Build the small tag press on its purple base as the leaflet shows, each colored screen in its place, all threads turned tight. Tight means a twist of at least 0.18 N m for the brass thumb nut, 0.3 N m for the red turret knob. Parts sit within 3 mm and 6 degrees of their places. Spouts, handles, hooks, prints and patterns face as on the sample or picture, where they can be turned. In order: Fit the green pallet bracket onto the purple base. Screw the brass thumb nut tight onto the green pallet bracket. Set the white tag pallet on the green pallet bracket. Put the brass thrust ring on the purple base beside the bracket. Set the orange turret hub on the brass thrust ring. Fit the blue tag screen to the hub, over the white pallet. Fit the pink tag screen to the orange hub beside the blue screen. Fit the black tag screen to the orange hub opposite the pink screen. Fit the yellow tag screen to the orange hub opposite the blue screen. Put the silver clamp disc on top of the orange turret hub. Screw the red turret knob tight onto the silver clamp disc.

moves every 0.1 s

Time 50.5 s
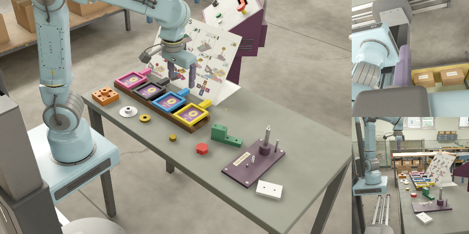C538 R496653501500600500571500430072e416585505

hold
B500495500
B500483500
B500468500
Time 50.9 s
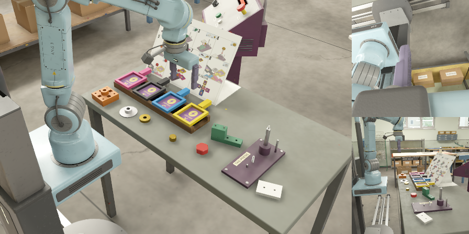C538 R499653498500600500571500430072e418585503

B500456500
B500449500
B500452500
B500461500
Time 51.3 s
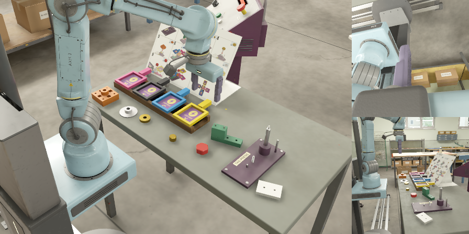C538 R515653483500600500571500430072e433585488

B500475500
hold
hold
hold
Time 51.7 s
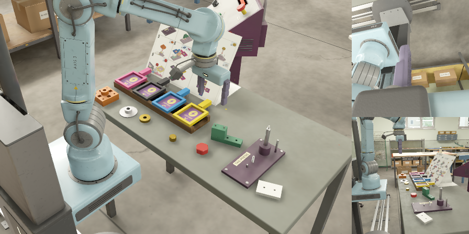C538 R517653480500600500571500430072e437585484

hold
hold
hold
R500501500
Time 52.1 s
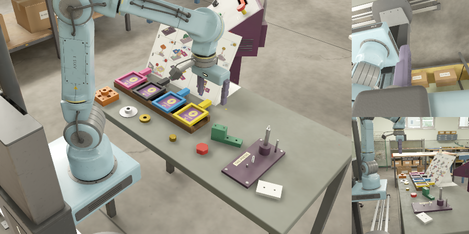C538 R517653480500600500571500430072e437585484

R500505500e500505500
R500513500e500513500
R500520500e500519500
R500525500e501521500
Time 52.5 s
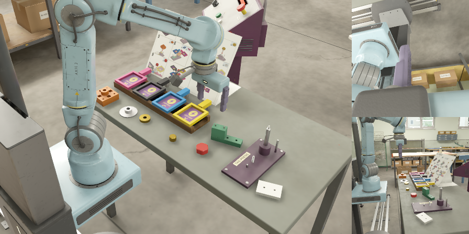C538 R517660480500600500571500430072e437590484

R500525500e501521500
R500522500e500520500
R500519500e500520500
R500518500e500520500
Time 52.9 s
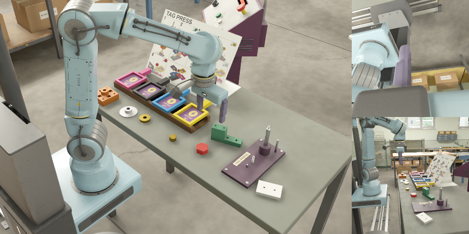C538 R517668480500600500571500430072e438599484

R500516500e499521500
R500508500e498515500
R500502500
hold
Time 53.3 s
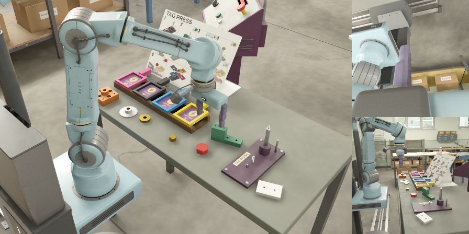C538 R517673480500600500571500430072e437606484

hold
hold
R502497505500506500500
R506496512500512500500
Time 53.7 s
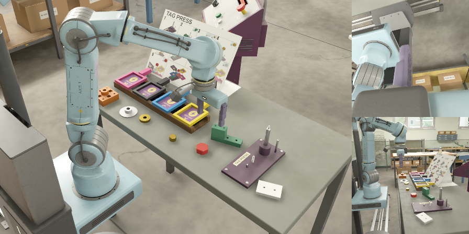C538 R518672482500600500567500425072e437605484

R511505523500519500500
R516517532500524500475
R519524538500525500500
R518527537500524500500
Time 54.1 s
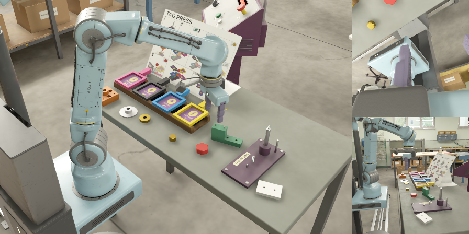C538 R525679496500600500537500407057e445606486

R518529537500524500500
R518529536500523500500
R517528535500522500500
R517529536500522500500
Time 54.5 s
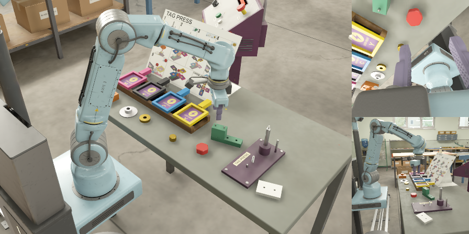C538 R533692512499600500503500400047e458610492

R517530534501522500500
R516531532501522499500
R515531530500522499500
R513531527500520500500
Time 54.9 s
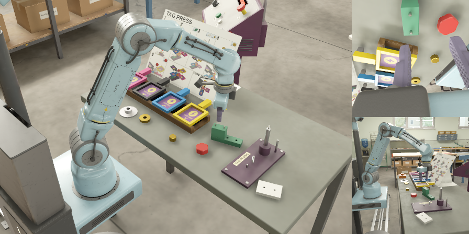C538 R540706526500600500471500404047e471616500

R509525517500515500500
R504517508500510500500
R501509503
hold
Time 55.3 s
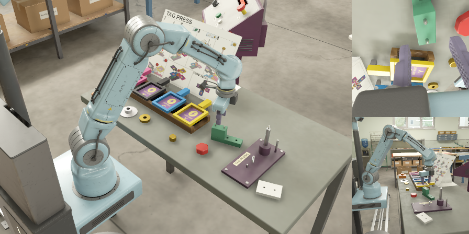C538 R542713529499600500459500409047e476620505

R500500499
hold
R500501500
R500506499
R501512498
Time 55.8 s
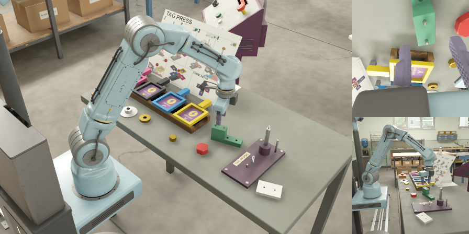C538 R542714529499600500459500409047e477620505

R503518496
R503523496500501499500
R502522496
R500519497500500500490
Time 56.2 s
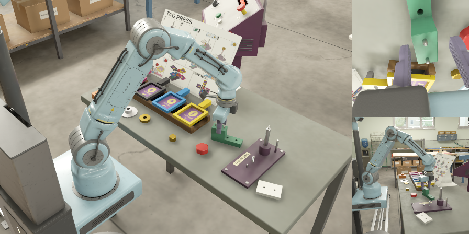C538 R543721528500600500458500409047e481623506

R500514497
R499510499
R499506499
hold
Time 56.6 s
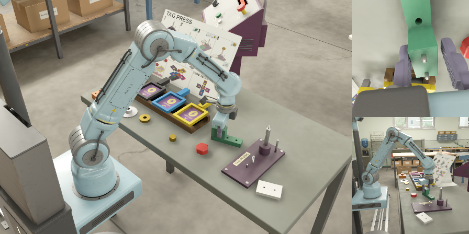C538 R543727527500600500458500409037e483624506

hold
R501499501500500500482
hold
R500500500
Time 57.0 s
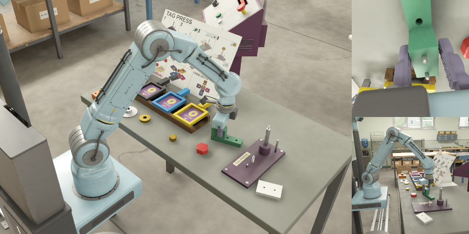C538 R543727527500600500458500409030e483624506

hold
hold
hold
hold
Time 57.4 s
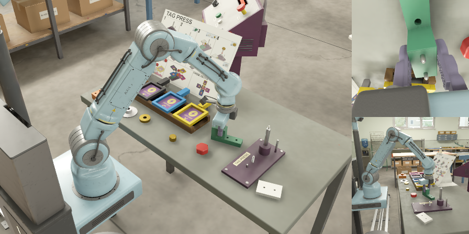C538 R543727527500600500458500409029e483624506

hold
R500493500500499500500
R501485497500496500500
R503477486500486499500
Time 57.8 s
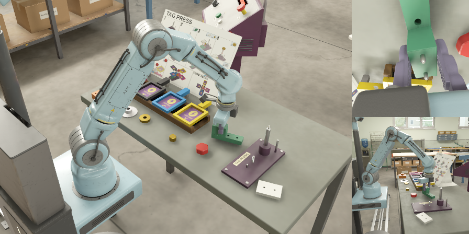C538 R543723526500600500464500407029e481623505

R506474474500476500500
R508476465500472500500
R509483461500471500500
R510487458499470500500
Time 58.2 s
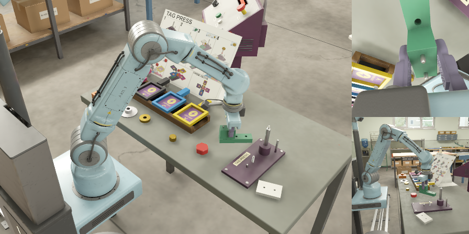C538 R546714510500600500506501400029e479620495

R511489457499470500500
R511490457500470500500
R509493459500470500500
R509498461500470499500
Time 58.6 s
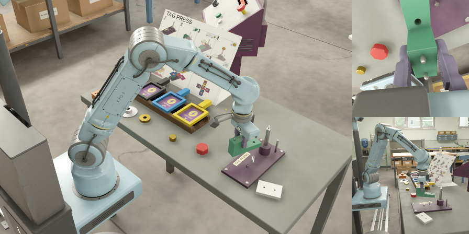C538 R551711491500600500550500413029e480619485

R508503465500471499500
R505509478500480500500e507505483
R502513491499489500500
R501508498499495500500
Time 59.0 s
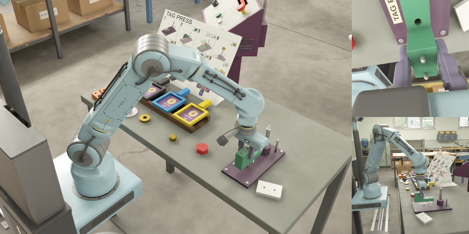C538 R553715483500600500571500429029e483621477

R500502500
hold
hold
R500502500501500499500
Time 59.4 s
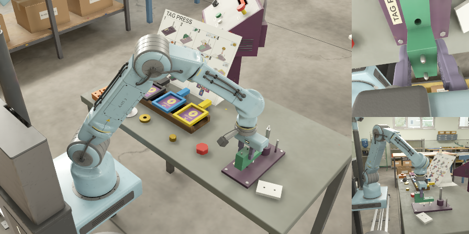C538 R553716483500600500571500430029e483622477

R500506500
R499509499501501500500
R499510500
R500512500500500500500
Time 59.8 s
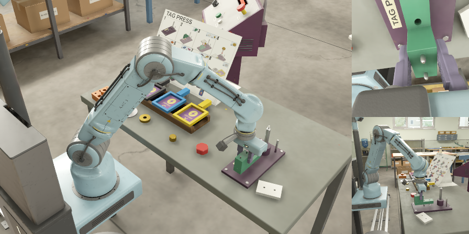C538 R553720483500600501571501429029e485623477

R501512500
R500510500
R500507501
R500503500
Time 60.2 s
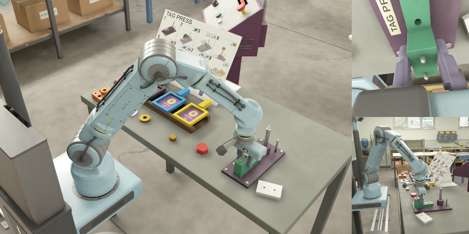C538 R553724483500600501571501429029e487624476

hold
hold
R500501500500500500513
hold
hold
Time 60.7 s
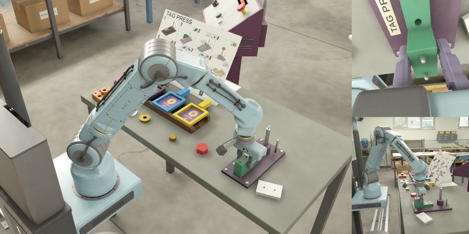C538 R553724483500600501571500429032e487624477

hold
hold
hold
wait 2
R498493502
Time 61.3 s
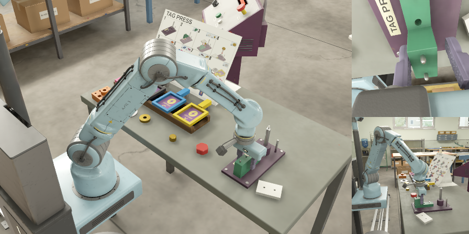C538 R552724483500600501571501429042e487624477

R496485504501500500500
R497476503
R498471501
R489473507500495500500
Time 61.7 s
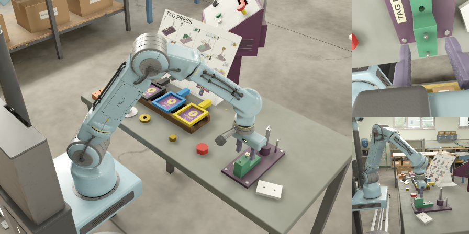C538 R551713484500600502571501430042e482621477

R477479514500490500500
R467490521500487500500
R460500525499486500500
R457507528499486500500
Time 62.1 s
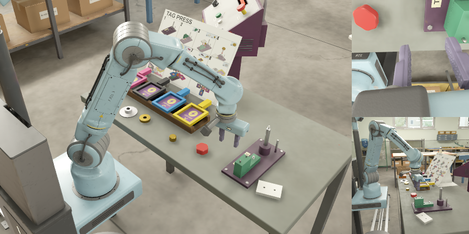C538 R535710494500600501584500446042e470614481

R458509527500487500500
R459510526500487501500
R458510527500487501500
R458510527500487500500
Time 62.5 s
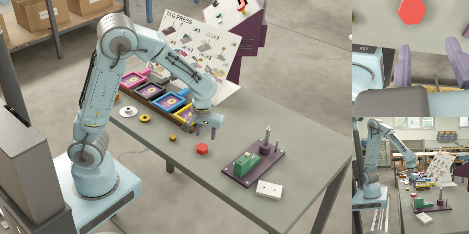C538 R517715506500600501593500463042e460610485

R458511526500487500500
R459512526500487500500
R461513525500487500500
R463515523500487500500
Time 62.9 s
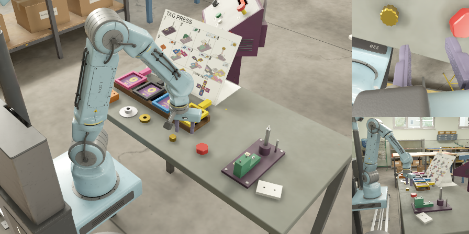C538 R499720518500600501599500483042e453608489

R467518521500488500500
R477518515500491500500
R488515508500494501500
R495509503
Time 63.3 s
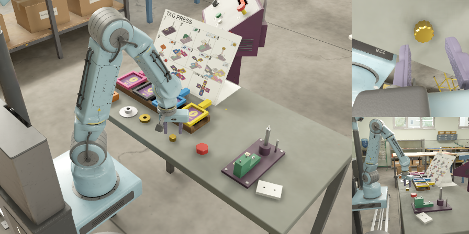C538 R490727523499600500600501495042e455609492

hold
R500500500
hold
R500501500
R502507501
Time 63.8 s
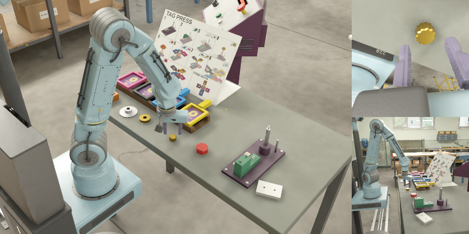C538 R490728524500600500600500495042e456609493

R504514501500499499492
R504517501
R503515501
R503509500
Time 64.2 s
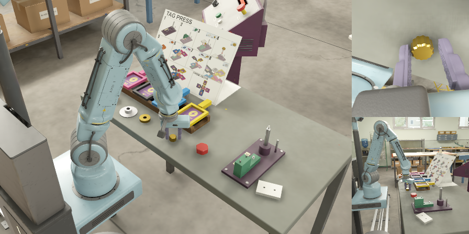C538 R492734524500600500600500496034e463612495

hold
hold
R500500500500500500482
hold
hold
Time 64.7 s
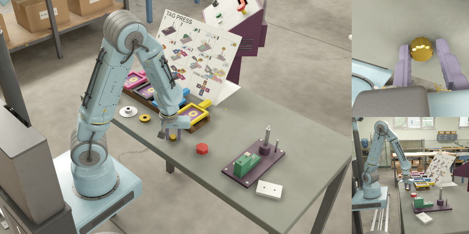C538 R492735524500600500600500496031e464612496

hold
hold
hold
hold
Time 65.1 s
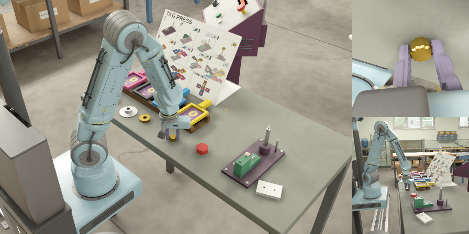C538 R492735524500600500600500496026e464612496

hold
R501491500
R504481498500499500500
R518476491500497500500
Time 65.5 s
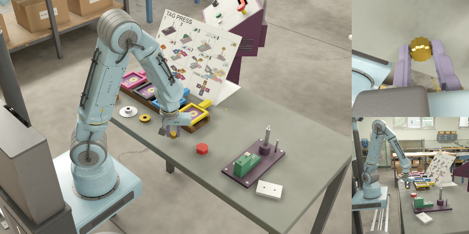C538 R494730523500600500600500498026e460611494

R534476485500496500500e497498481
R543480480500495501500
R546484478500494500500
R548487478500494500500
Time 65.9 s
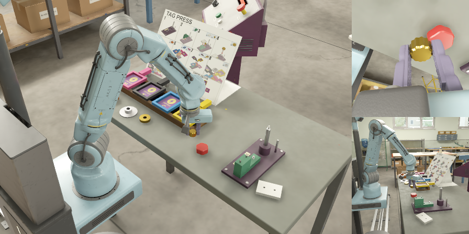C538 R513721514500600501600500506026e462611486

R547489477500495500500
R547490477500495500500
R547490478500495499500
R547491478500495499500
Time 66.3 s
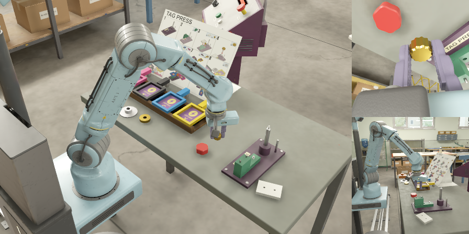C538 R534717504500600501599500513026e472615481

R547491478500495500500
R547494478500495500500
R545498478500495500500
R542507480500494500500
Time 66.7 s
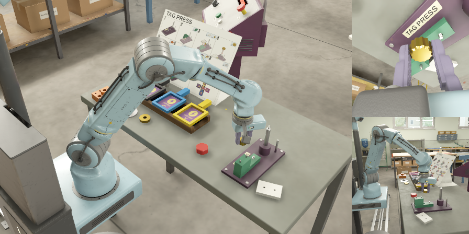C538 R554715494499600501598500521026e484623475

R536516483500494499500
R521520490500496499500
R508519496
R501512500
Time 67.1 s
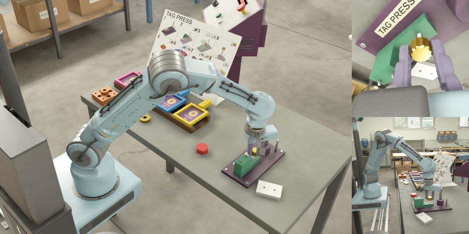C538 R562723490500600501596500526026e494630472

hold
hold
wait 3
R500502500499499500500
R501505500
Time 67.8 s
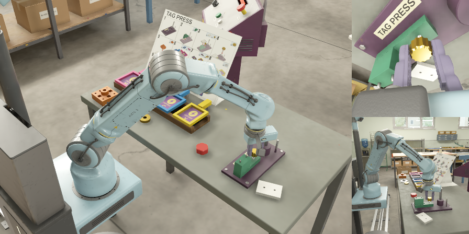C538 R562724490500600500596500527026e494631472

R501507500
R500506499
R499504500
R500503500500504500500
